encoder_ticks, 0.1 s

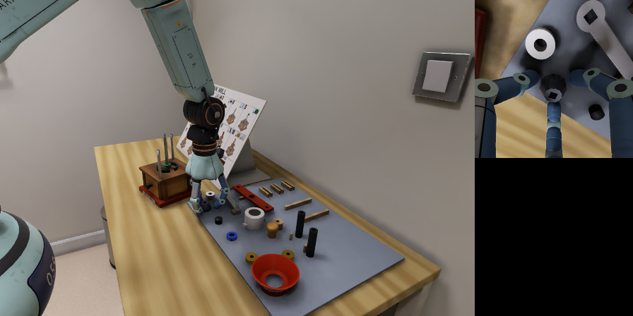R joints -14 42 111 -3 23 96, 442 115 22, -1 0 -100, 19 -98 0, 40, tips 0 -28 146, 24 14 146, -24 14 147. Torso joints 317. Base. Camera 210 -494 428, 43 81 -39, 89 -46 3
1887,2525,3308,2017,2315,3137,40,0,-28,146,24,14,146,-24,14,147,317,0,0,2048

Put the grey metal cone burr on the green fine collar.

1887,2526,3307,2017,2314,3131,31,0,-23,146,20,12,146,-20,11,147,317,0,0,2048
